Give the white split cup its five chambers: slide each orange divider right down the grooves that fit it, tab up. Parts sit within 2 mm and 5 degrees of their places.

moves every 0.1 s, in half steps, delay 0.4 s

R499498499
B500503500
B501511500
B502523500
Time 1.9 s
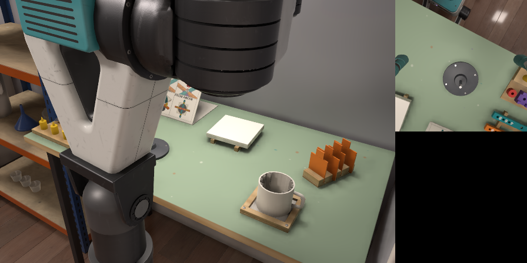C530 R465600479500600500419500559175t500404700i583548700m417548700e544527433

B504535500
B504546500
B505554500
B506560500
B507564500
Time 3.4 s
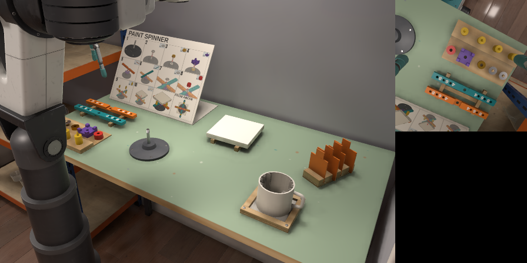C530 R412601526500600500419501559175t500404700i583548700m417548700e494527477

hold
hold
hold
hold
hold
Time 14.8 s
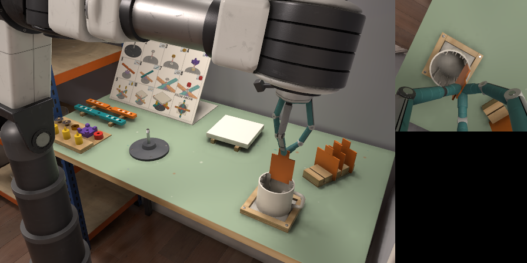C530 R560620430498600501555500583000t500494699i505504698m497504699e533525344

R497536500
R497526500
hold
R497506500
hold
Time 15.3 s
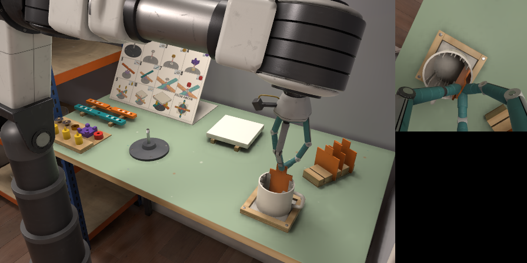C530 R560631430498600501555500584000t500494699i505504698m497504699e535527347

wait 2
R496498498t500512496i486491494m513491494
R496496498t500500501i500500501m500500501
Rt500499500i501500500m499500500
Rt500499499i501500499m499500499
Rt500498499i501500499m499500499
Ri502501500m498501500
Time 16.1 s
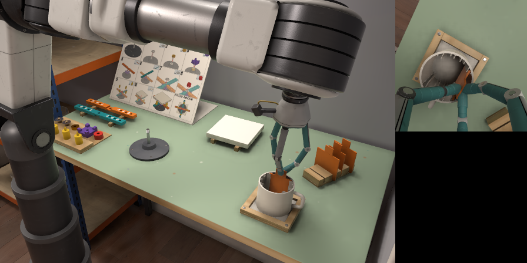C530 R560634430499600501555500584000t500494699i505504699m497504699e535528348

Rt500495500i504501500m493502500
hold
Ri503501500m495501500
R497496500t500498501i503501501m497500501
R497486500
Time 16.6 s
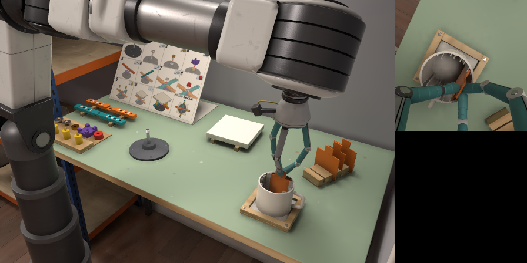C530 R560634430499600501555500584005t500491699i507506699m495506699e535528347

R497476500m499500500
R505460506500504500500i501500500
R519450515501508499500
R547450536501516499500
R574458554500524497500
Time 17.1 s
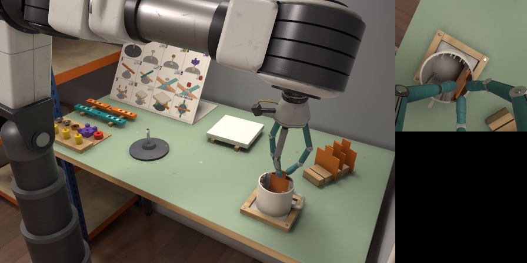C530 R559634430499600501555500584017t500485700i512508699m487508700e535528347

R595470570502532496500e538508574
R607480578502536496500e540508588
R610488581503538494500e540506596
R610494581503536494500e537510602
R607502578503536494500
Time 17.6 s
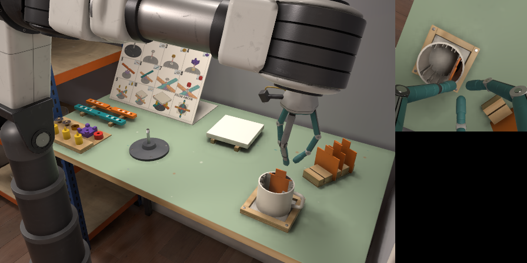C530 R565626434499600502561499580017t500485700i513508699m487507699e536528350

R600506573503534494500
R583512560503528494500
R560514545502520496500
R534512525502512496500
R515506513
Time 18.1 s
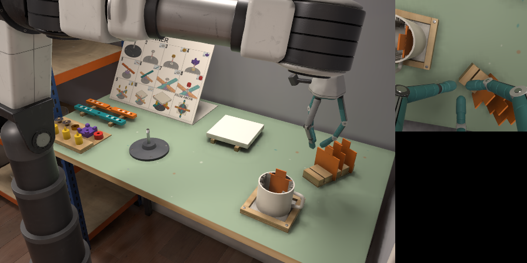C530 R587624450502600503578497563017t500485700i513508699m487507699e544529368

R504500504
hold
hold
hold
R496506501
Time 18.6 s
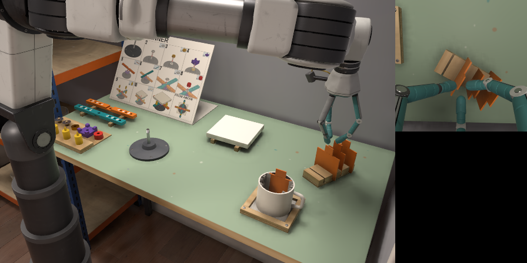C530 R599627458504600503585495552017t500485700i513508699m487507699e546532381

R496516501500500497500
R496524501
R496528501
R496528498
R496526498t500504499i498499500m502499500
R496518498t500506499i496498500m504498500
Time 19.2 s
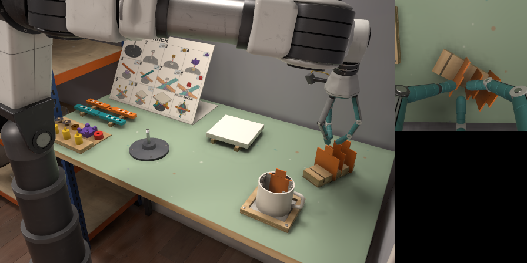C530 R600629459505600503586494551017t500485700i513508699m487507699e547532381

Rt500506500
R496504498t500504500i496497500m504498500
Rt500504500i496497500m504498500
Rt500500499i496497500m504497500
Ri495497500m500499500
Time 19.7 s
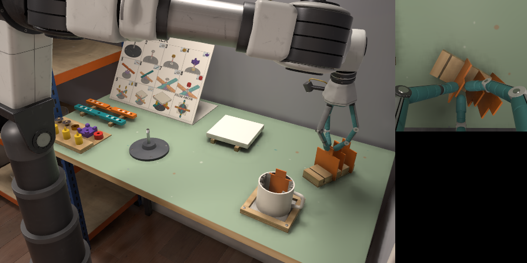C530 R600634459506600503586493551010t500490699i511506700m489506699e546534382

Ri495496500m499500500
Rt500509498i491494496m509494496
R497494500t500518494i481488489m521488490
R497482500t500524490i473483483m529483484
R497464500
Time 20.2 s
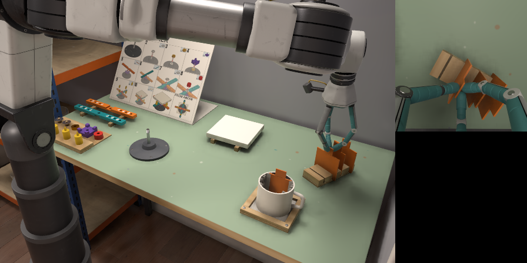C530 R600635459506600503586493551004t500490699i506504700m493505700e546535382

R496442498
R492424497i474483485
R482402489500496500500
R467388479499492501500e496460460
R449386463499484501500e488460437
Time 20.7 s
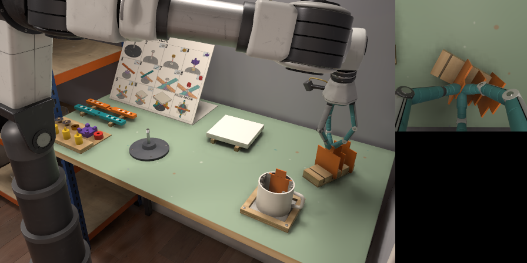C530 R600632459506600503586493551000t500494698i503504699m496504698e546534382

R428394449497478503500
R411414436497474503500
R400432427496470504500
R393452422496468504500
R389470418496466504500
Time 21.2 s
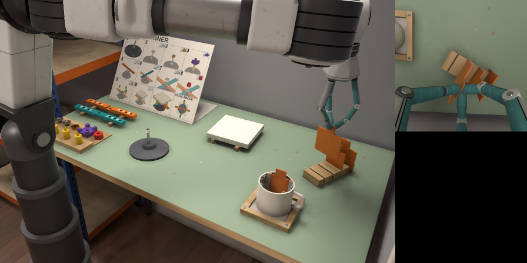C530 R595614455506600503583493555000t500494698i503504699m496504698e546528375

R386484415496464504500
R386496415497464506500
R394516424497468506500
R408536435497472506500
R434550455
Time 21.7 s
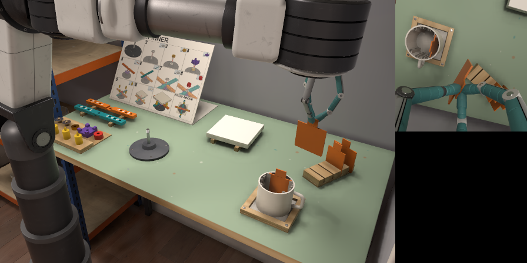C530 R576603441504600502570496571000t500494698i503504699m496504698e539525356

R461550473499488501500
R479536486
R490520495
hold
hold
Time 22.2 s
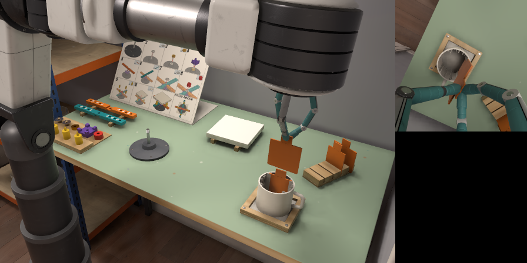C530 R558608428501600501555499583000t500494698i503504699m496504698e531524341

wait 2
R499502499
R499506499503500500500
R499512499
R499512499
R497514500
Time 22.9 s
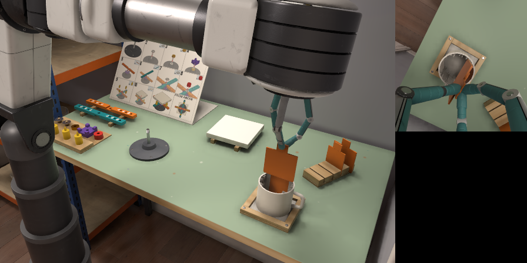C530 R557612427501600501554499584000t500494698i503504699m496504698e530524340

R497516500
R497520500
R497528500
R496540498
R496552498
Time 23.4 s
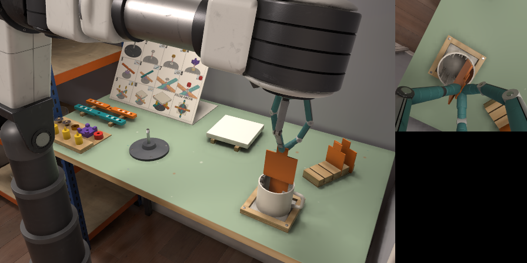C530 R557614427500600502554498584000t500494698i503504699m496504698e530524339

R497560500
R497564500
R497558500
R496550498
R497536500
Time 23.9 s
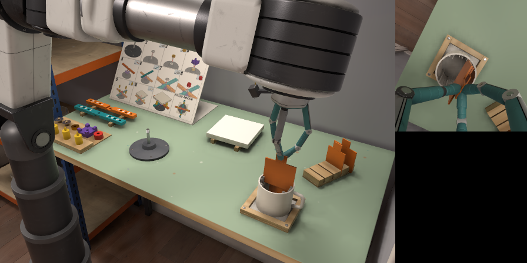C530 R557621427500600502554498584000t500494698i503504699m496504698e531524340

R496524498
R497514500
hold
hold
Rt500522491
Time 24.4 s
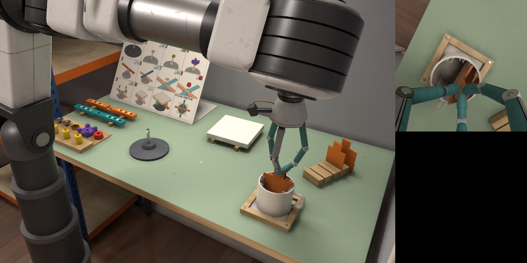C530 R557632427500600502554498584000t500494698i503504699m496504698e532526343

hold
hold
R496498498t500511496i486491493m514491494
Rt500499500i500500501m500500501
Ri501500500m499500500
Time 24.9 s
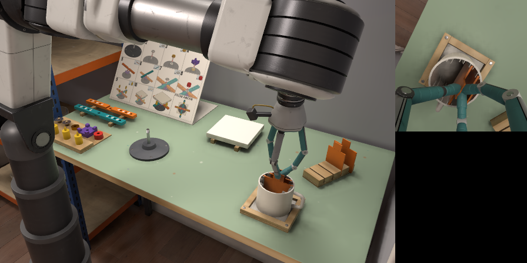C530 R557634427501600502554498584000t500494698i503504699m496504698e533526343

Rt500499500i501500500m499500500
Rt500499500i501500499m499500499
Rt500498499i502501499m498501499
Rt500496499i504502499m496502499
R497496500t500497500
R497494500i504502500m497501500
R497486500t500498501i504501501m497501501
R499476501t500498501i504501501
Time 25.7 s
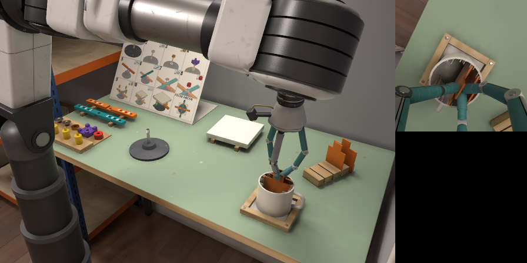C530 R557634427500600502554498584005t500490698i506506699m493506698e532526343

R507462507t500498501m498500501
R521452516500504500500i501500500
R548452537501512499500
R574458557500518497500
R593470572500522497500m499500500
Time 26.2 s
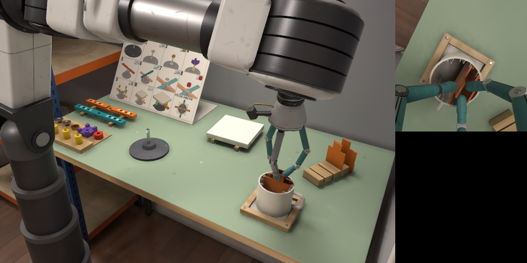C530 R557633427501600502554498584015t500486699i512508700m488508699e532526343

R604478581500524497500e546512588
R608484582503526497500e546510597
R611488582503526497500e543506602
R611492582502526496500e538506606
R613494584502526496500
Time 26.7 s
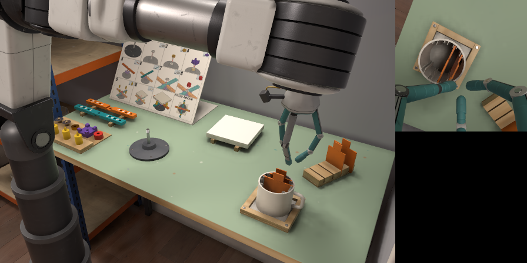C530 R567625434501600502560497580017t500485699i513508700m487507699e536527349

R613496584502528496500
R610500581502528496500
R606504579502526496500
R599508575502524496500
R580512563502520496500
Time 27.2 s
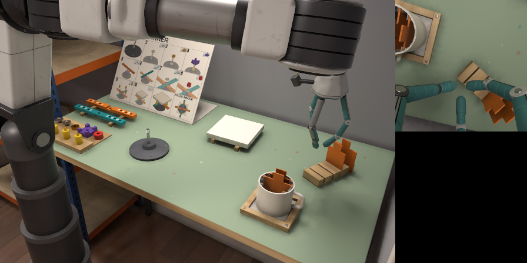C530 R589624450503600503573496568018t500485699i513508700m486508699e544529369

R559512546502514496500
R534508525
hold
hold
hold
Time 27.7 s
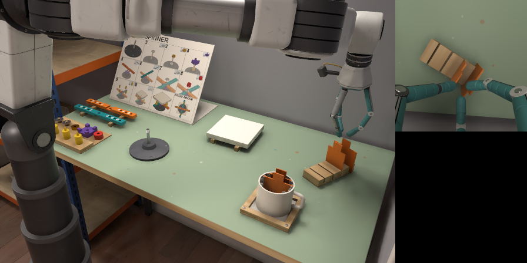C530 R610625465504600503583495555018t500485699i513508700m486508699e548532394

hold
hold
R496508498500502500500
R497518497
R497526497500504500500
R497528497e496512517
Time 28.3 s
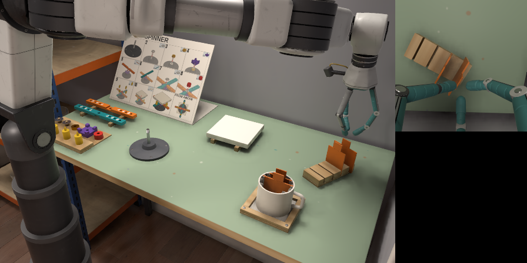C530 R615627469506600503585494552018t500485699i513508700m486508699e547534401

R496526498
R496524498t500503500i498498500m502499500
R496518498t500505500i496497500m504498500
R496512498t500505500i496497500
Rt500505500i495497500m504498500
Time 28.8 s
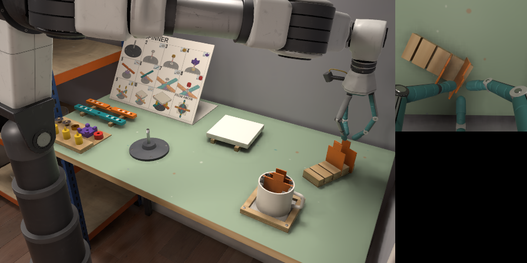C530 R615631468505600503586494551018t500485699i513508700m486508699e547535402

Rt500505500i495497500m504498500
Rt500501500i499500500
Rt500499499m504497500
Rm504497500
Rm504497500
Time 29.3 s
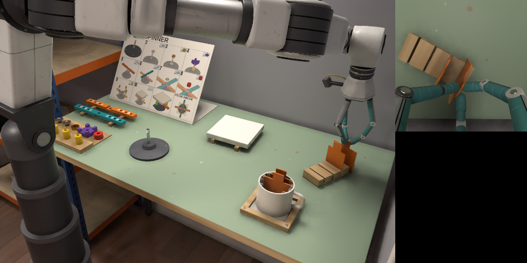C530 R615635468506600503586494551006t500491700i508505700m491505699e547537403

R494494500t500504499i494496498m505496498
R494480500t500513495i483490492m515491492
R496464498t500521491i474484486m525485485
R497440500t500522490i473484485m527484484
R494422497
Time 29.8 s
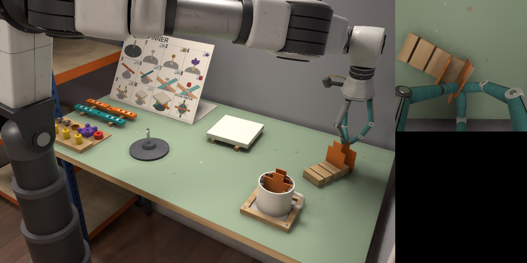C530 R615635468506600503586494551004t500490699i507505700m495504700e547537403

R489398494500498500500
R478380485500496500500e505452458
R457376471500490500500e503450432
R435384454499486501500e498454409
R413410436499482501500e492468388
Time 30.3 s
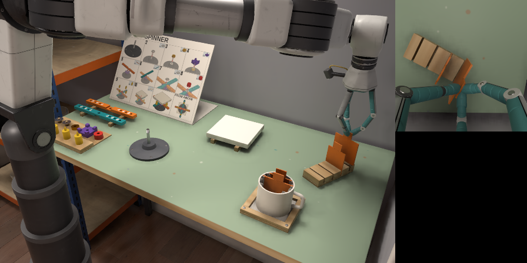C530 R615626468506600503586493551000t500493698i504503698m497503699e547534401

R398436425499478501500e485482381
R387464416497476503500e477492375
R382480413498474504500e470496376
R380492412498474504500
R379496413498474504500t500520492
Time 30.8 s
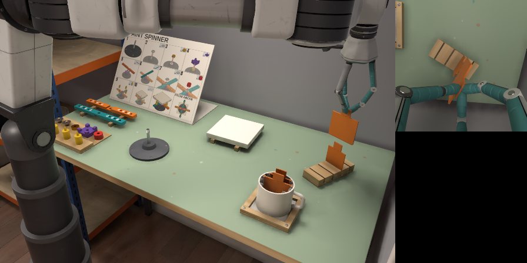C530 R605606461506600503582493557000t500493698i504503698m497503699e547525386

R379498413498474504500
R378498412497474503500
R378498412497474503500
R379502413497474503500
R390516422497476503500
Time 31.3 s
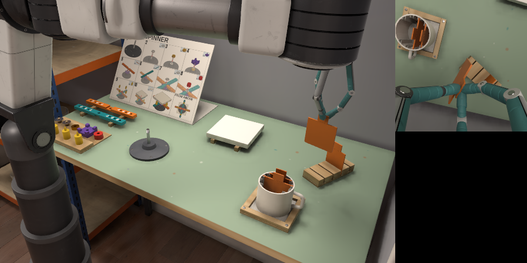C530 R583603444504600503571495570000t500493698i504503698m497503699e541524361

R404536431498480504500
R431550452498486504500
R459552470
R479538486499496501500
R490522495
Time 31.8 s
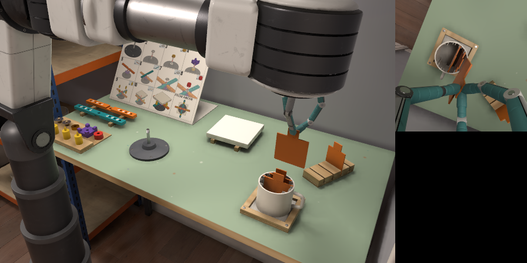C530 R561604428503600503558496581000t500493698i504503698m497503699e531524341

hold
hold
hold
hold
hold
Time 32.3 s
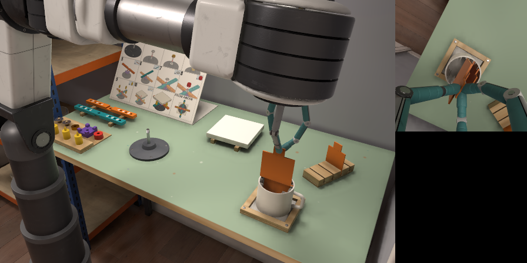C530 R554612423501600502554498584000t500493698i504503698m497503699e526524335

R499500501503500500500
R501504501504502499500
R501510501e495506494
R500512500e497506497
R497514500e499506499
R497516500
R497520500
R497528500
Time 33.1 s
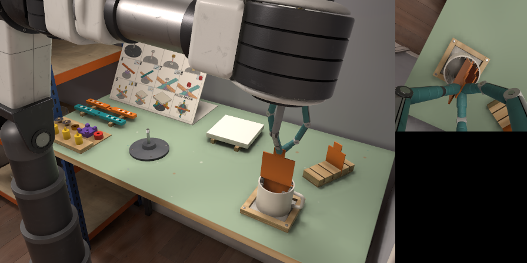C530 R555613423501600503554496584000t500493698i504503698m497503699e526524335

R497540500
R497552500
R496560498
R497562500
R497558500
